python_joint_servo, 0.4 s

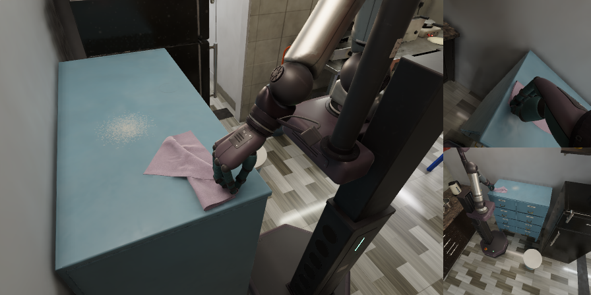R joints -97 15 10 124 -64 11 73, -48 425 1141, 0 0 -100, -5 100 0, 0, tips 14 39 125, 21 51 126, 3 50 126, -13 47 122, -28 49 109. Torso joints 856. Camera -372 610 1575, 68 -32 -66, -41 -91 2
arm.servo_j([-1.691, 0.259, 0.170, 2.158, -1.119, 0.193, 1.271])
arm.gripper.move(0.000)
arm.move_thumb(0.014, 0.039, 0.125)
arm.move_index(0.021, 0.051, 0.126)
arm.move_middle(0.003, 0.050, 0.126)
arm.move_ring(-0.013, 0.047, 0.122)
arm.move_little(-0.028, 0.049, 0.109)
torso.move(0.856)

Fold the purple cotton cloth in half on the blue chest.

arm.servo_j([-1.700, 0.240, 0.165, 2.179, -1.128, 0.192, 1.287])
arm.gripper.move(0.030)
arm.move_thumb(0.015, 0.019, 0.124)
arm.move_index(0.021, 0.075, 0.126)
arm.move_middle(0.004, 0.071, 0.126)
arm.move_ring(-0.013, 0.074, 0.122)
arm.move_little(-0.028, 0.078, 0.110)
